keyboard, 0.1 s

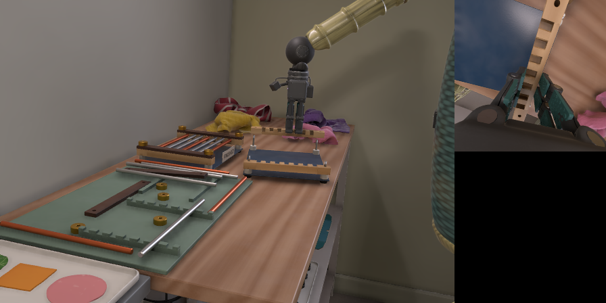R 221 265 1410, 0 100 0, 10 0 99, 26. Base. Camera 366, 1 24 97, 100 -5 0

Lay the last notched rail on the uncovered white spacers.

> f1 w2 i1 x11
